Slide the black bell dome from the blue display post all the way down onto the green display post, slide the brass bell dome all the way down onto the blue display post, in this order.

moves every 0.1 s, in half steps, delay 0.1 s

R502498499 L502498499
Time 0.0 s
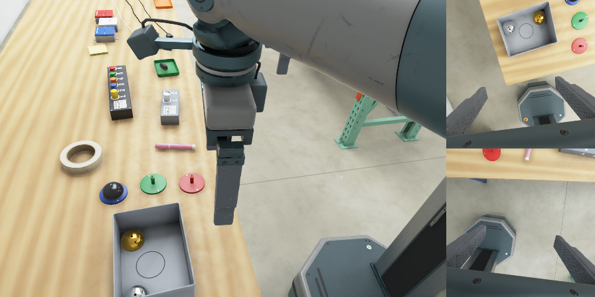C543 R536592433500600500491500600128e570536509 L499585323500600500491500600128e565522267

R493504494499500502500
R477512485499500504492
R452526473500498508500
R426538460499498512495
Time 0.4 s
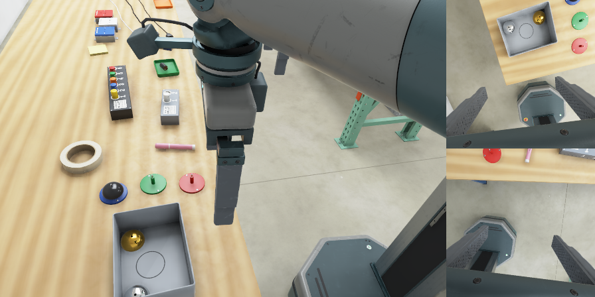C543 R535593432499600500491500600120e569537509 L499584323500600500491500600128e565522268

R404550449497496516500
R390558441497498518494e442524441
R383562438498496520500e441526437
R379562435498496520494e441528433
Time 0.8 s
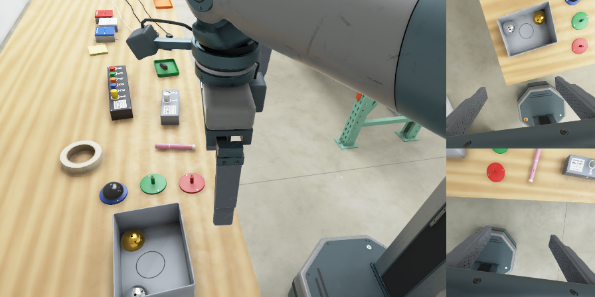C543 R519601424492600499489501599109e562540503 L499585323500600500491500600128e564522268

R377564435498496522500e443532431
R375562434496496522495
R375562436496496522500
R377562437496496522494
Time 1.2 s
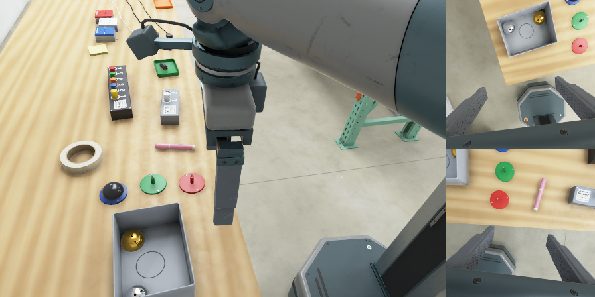C543 R499611414482598497487501599098e553544492 L499585323500600500491500600128e565522268

R377562437498496522500
R377562435498498522494
R375562434498498522500
R375562434496496522495
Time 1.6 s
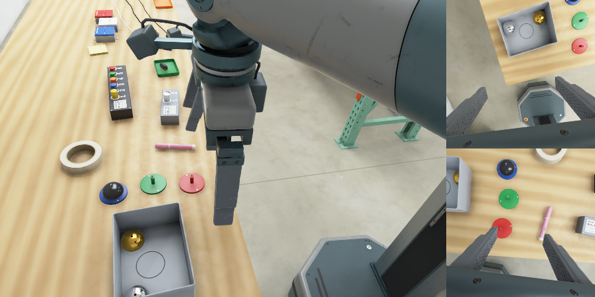C543 R480622404473596495485500599086e546551480 L499585323500600500491500600128e565522268

R377562437496496522500
R377562437498496522493
R377562437497496524500
R377560437497496524494
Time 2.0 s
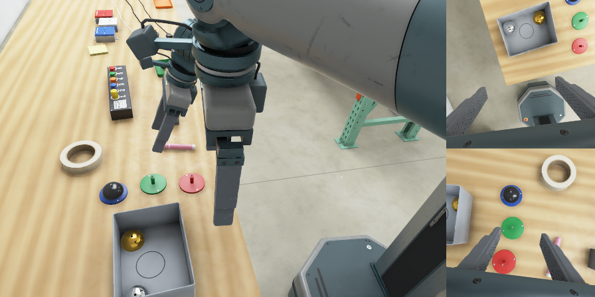C543 R460632394463593493483500599074e540559466 L499585322500600500491500600128e565522267

R383562438497496526500
R390564443497496526500
R404570451498498522500
R422576460
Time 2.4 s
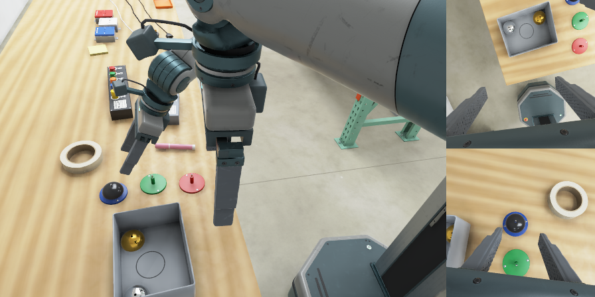C543 R443641385454588491481500598068e536568450 L499585322500600500491500600128e565522267

R446572472
R469562485
R485542494499500504500 L504498501
R496524499
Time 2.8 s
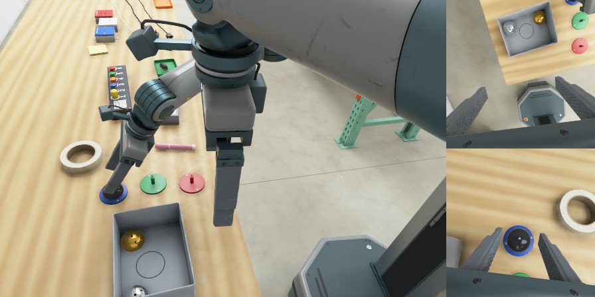C543 R432654380450586491481500598068e536577435 L499585322500600500491500600128e565522267

hold
hold
hold
hold
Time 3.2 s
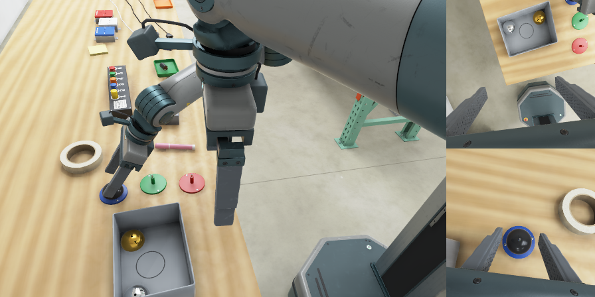C543 R432656380449585490481500598068e536580434 L499585322500600500491500600128e565522267

hold
hold
R506496502
R508494502
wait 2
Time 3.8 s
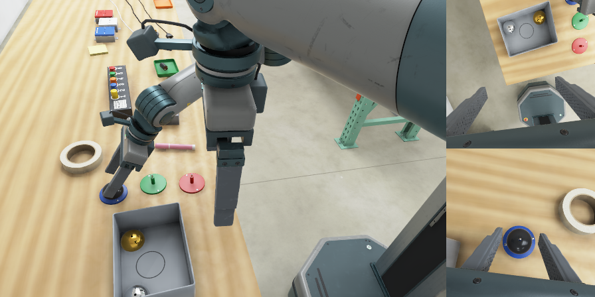C543 R432656380449585490481500598068e536580434 L499585322500600500491500600128e565522267

R506496502
hold
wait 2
R506514502
R508532502
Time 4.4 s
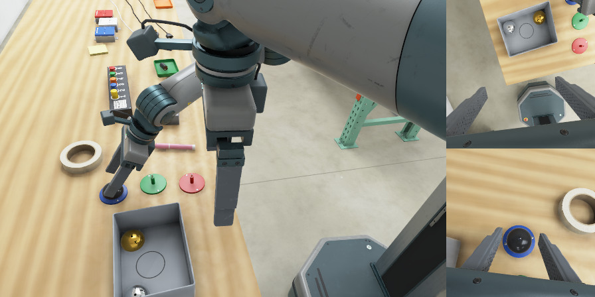C543 R432656380449585490481500598068e536579435 L499585322500600500491500600128e565522267

R508542502
R505538504
R505524504
hold
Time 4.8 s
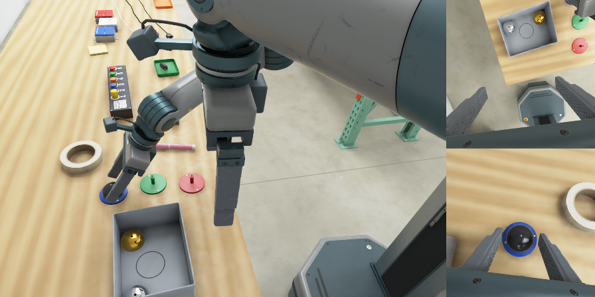C543 R433661380449585490481500598068e536582434 L499585322500600500491500600128e565522267

hold
R504498501500500500496
R504498501
hold
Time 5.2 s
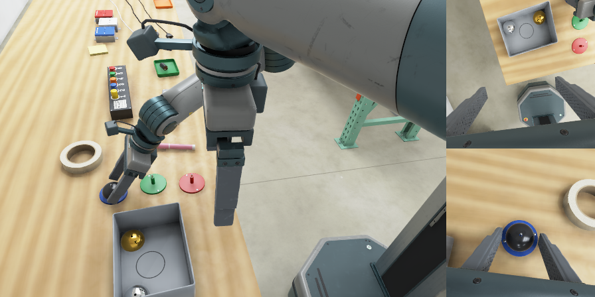C543 R433663380449585490481500598068e537583433 L499585322500600500491500600128e565522267

hold
R504498501500500500460
R504498501500500500460
R504498501500500500490
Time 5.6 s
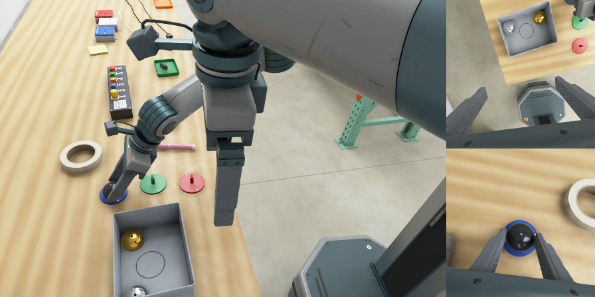C543 R433663380449585490481500598053e537584433 L499585322500600500491500600128e565522267

R504498501500500500490
R504494501500500500490
R504482501
R508464502
R528442510
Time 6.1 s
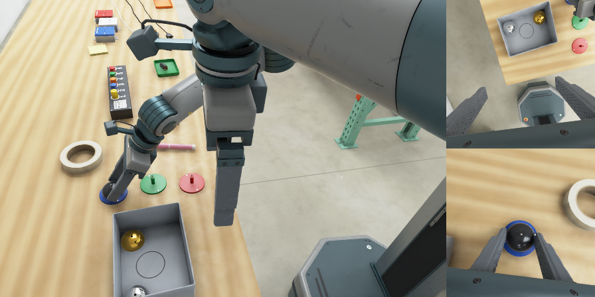C543 R433662380449585490481500598053e537583433 L499585322500600500491500600128e565522267

R556432521
R588442534
R611464541
R615492542
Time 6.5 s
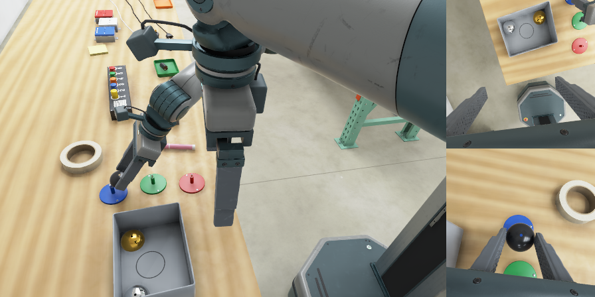C543 R441653383448585491481499598053e536577445 L499585322500600500491500600128e565522267

R603514539
R577528529
R549538517
R527530508
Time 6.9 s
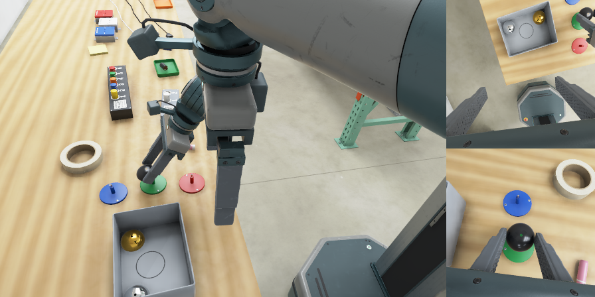C543 R456655389448585490481500598053e539574461 L499585323500600500491500600128e565522267

R514518502
hold
hold
hold
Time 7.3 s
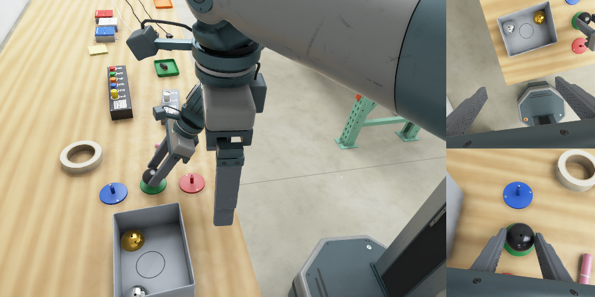C543 R458658389449585490481500598053e539576463 L499585322500600500491500600128e565522267

R502498501
hold
hold
hold
R501498498
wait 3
